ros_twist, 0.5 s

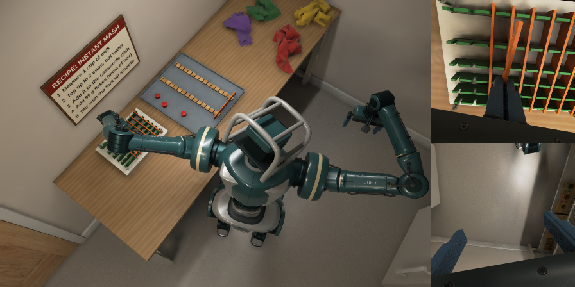R 313 -365 1161, 0 0 -100, 0 100 0, 110. L 103 669 912, 0 -1 -100, 86 -51 0, 3. Base. Camera -414 -3 2379, 38 14 -91, 27 -96 -3

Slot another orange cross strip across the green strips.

right_twist: {linear: {x: 0.000, y: 0.000, z: 0.000}, angular: {x: 0.00, y: 0.00, z: 0.00}}
right_gripper: {position: 0.110}
left_twist: {linear: {x: -0.074, y: 0.069, z: -0.037}, angular: {x: 0.01, y: 0.00, z: 0.25}}
left_gripper: {position: 0.000}
cmd_vel: {linear: {x: 0.000, y: 0.000}, angular: {z: 0.000}}
